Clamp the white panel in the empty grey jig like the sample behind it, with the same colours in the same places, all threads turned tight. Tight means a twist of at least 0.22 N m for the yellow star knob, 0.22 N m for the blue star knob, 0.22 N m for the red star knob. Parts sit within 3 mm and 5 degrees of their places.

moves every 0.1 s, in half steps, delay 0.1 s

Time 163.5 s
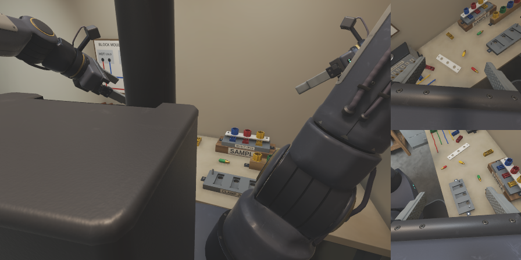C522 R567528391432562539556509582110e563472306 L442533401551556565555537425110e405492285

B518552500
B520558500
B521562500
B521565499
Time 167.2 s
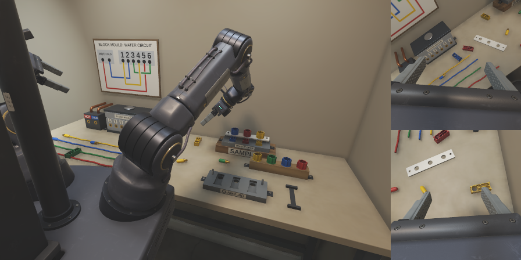C522 R509587480434573517529503596092e522510407 L378533438551557565555537425110e340492323

R508578566501490494500
R503574560501490494500
R500568553503492493500
R498554537
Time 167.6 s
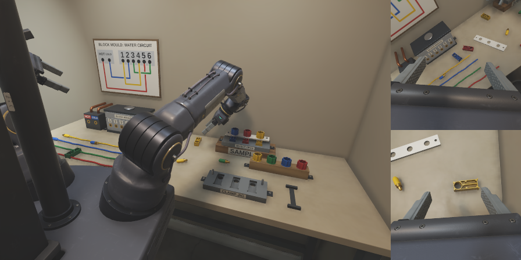C522 R511602492436576513522502598092e520527418 L378533438551557565555537425110e340492323

R497538521502498498500
R499518508
hold
hold
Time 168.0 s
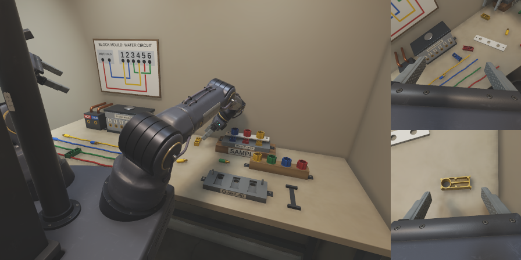C522 R510611498437577512519500598092e517540423 L378533438551557565555537425110e340492322

R500498498
R498500498
R486512500500502500500
R472524502
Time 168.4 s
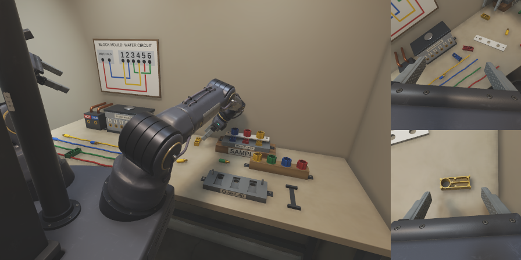C522 R509612498437577513520500598092e517540423 L378533438551557565555537425110e340492323

R466532503500502500500
R468530503
R476524502
R482518501
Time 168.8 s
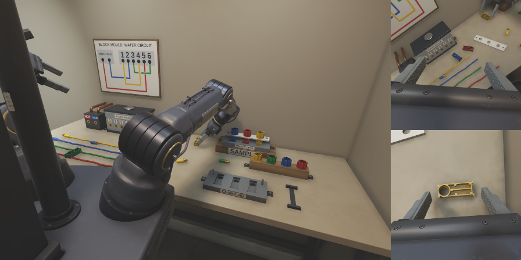C522 R504618499437577513521500598092e515540424 L378533438551557565555537425110e340492323

R490510500
hold
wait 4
R502496498
hold
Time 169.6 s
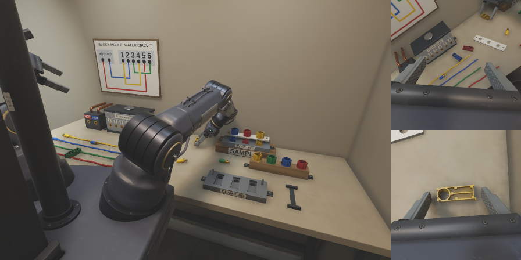C522 R502620499437577513521500598092e515541425 L378533438551557565555537425110e340492323

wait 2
R500498498500500500460
R498498498500500500460
R498498498500500500460
R500498498
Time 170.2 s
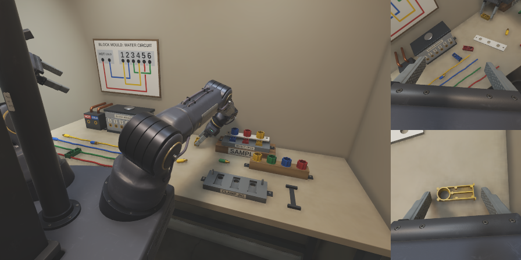C522 R502620499437577513521500598092e515541425 L378533438551557565555537425110e340492323

R500498498500500500460
R500498498500500500460
R500498498500500500490
R500500498502500500490
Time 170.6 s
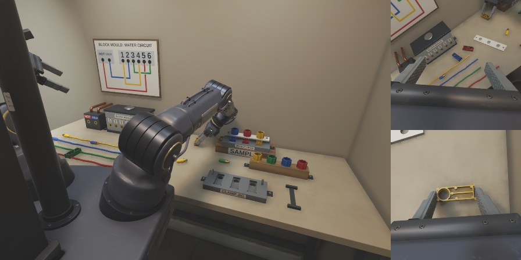C522 R502619499437577513521500598069e515541425 L378533438551557565555537425110e340492323

R500500498502500500490
hold
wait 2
R500500498500500500500
hold
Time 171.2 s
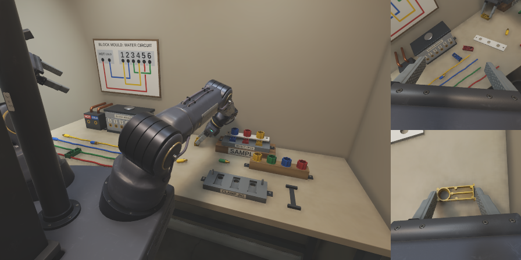C522 R502619499437577514521500598069e515541425 L378533438551557565555537425110e340492323

hold
R500468490500488500500
R504440475502474498500
R515436451504454497500
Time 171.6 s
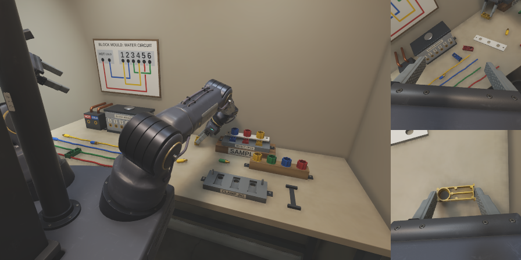C522 R502614497437577508513499599069e515538424 L378533438551557565555537425110e340492323

R527456425502438498500
R535476412502430498500
R538488405501428496500
R537494403502428498500
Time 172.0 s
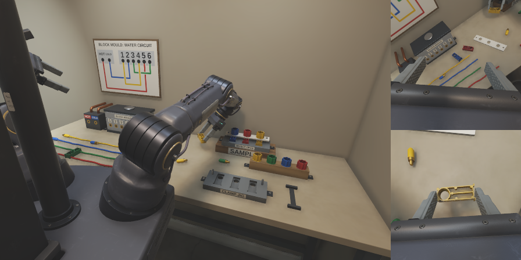C522 R508608483440578484471498596069e515537424 L378533438551557565555537425110e340492323

R538496405504428497500
R542496404504428497500
R542494406504428497500
R542496408504428499500
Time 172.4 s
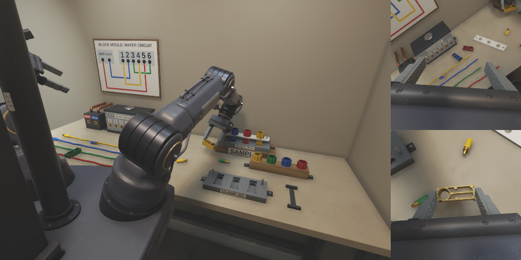C522 R517607464456580459428497570069e516529421 L378533438551557565555537425110e340492323

R544496408504426499500
R545496410504428499500
R545494412504428499500
R545494412504428501500
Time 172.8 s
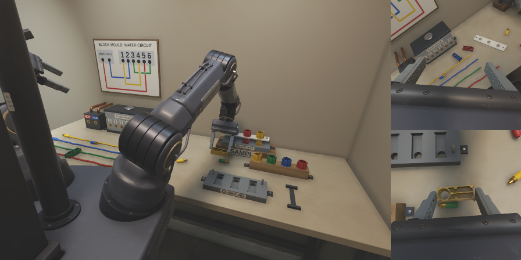C522 R526606445482582445403495524069e515517416 L378533438551557565555537425110e340492323

R546494416504430501500
R546496416502430502500
R544496418502430502500
R542494421503430504500
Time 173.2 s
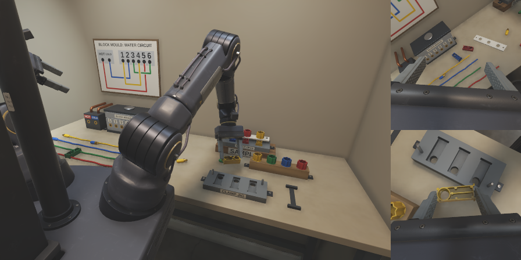C522 R536606427511583445404494472069e515503407 L378533438551557565555537425110e340492323

R541494423503430504500
R542494421503430504500
R541496423503432504500
R536504430501434504500e506466436
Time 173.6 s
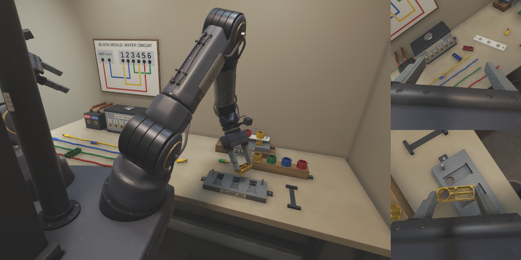C522 R546605409536585461435493424069e515489391 L378533438551557565555537425110e340492323

R528512445500442502500
R519522465500456502500
R508524485500470502500
R501518496
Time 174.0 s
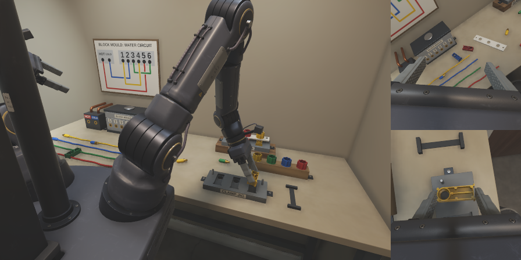C522 R550609401545586475465491407069e516487385 L378533438551556565555537425110e340492323

R500506500500496500500
hold
R500498498
R500500500
R500510502
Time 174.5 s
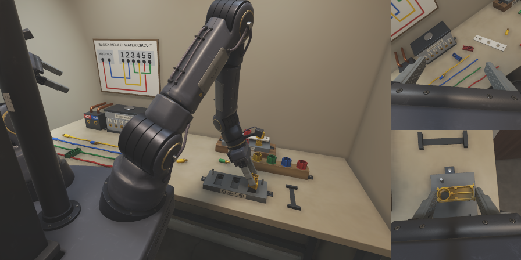C522 R550610401546586476466491406069e516488386 L378533438551556565555537425110e340492323

R501520506500500498500
R501518504
R500514502
R504506499499500496500
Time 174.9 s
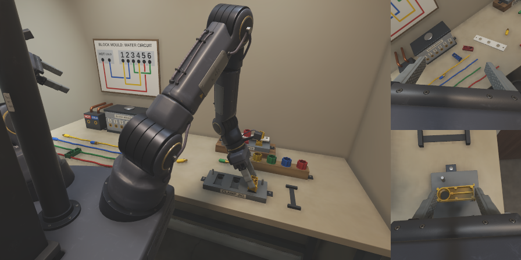C522 R550614402546585476467491406069e517490390 L378533438551557565555537425110e340492323

R508502499497500492500
R504502499493498483500
R502504502492498475500
R500504502499498478500
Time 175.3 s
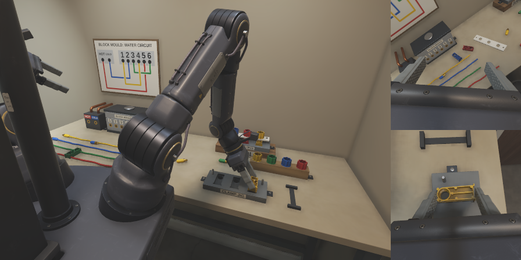C522 R550614402556579473467492406069e515493396 L378533438551556565555537425110e340492323

R500504500506500489500
R500504500511500494500
R500506498510500496500
R500508498
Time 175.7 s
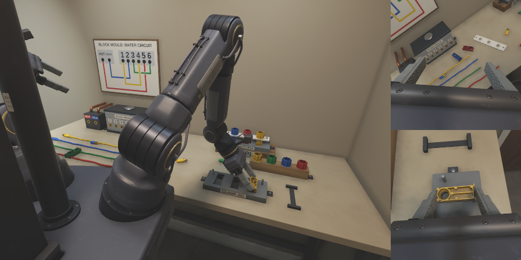C522 R550615402561576477467498406069e514494398 L378533438551556565555537425110e340492323

R500510498
R500506498
hold
hold
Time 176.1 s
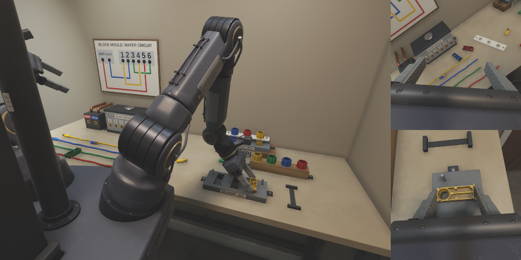C522 R550616402561576478467500406069e514495399 L378533438551556565555537425110e340492323

R500504498500500502512
hold
hold
hold
hold
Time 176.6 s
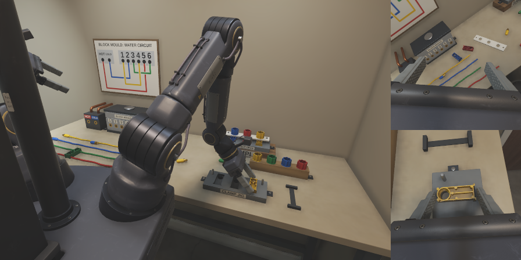C522 R550617403561576479467501406081e514495399 L378533438551556565555537425110e340492323

hold
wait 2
R490472500500498500472
R477444506500494500500
R451438524500484500500
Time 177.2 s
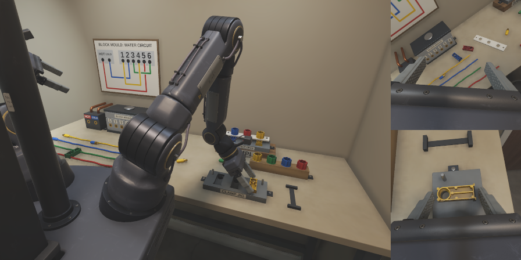C522 R550615403561576479467500405081e513494398 L378533438551557565555537425110e340492323

R429448539498474498500
R417472549497470496500
R409490553500468498500
R407500555500466498500
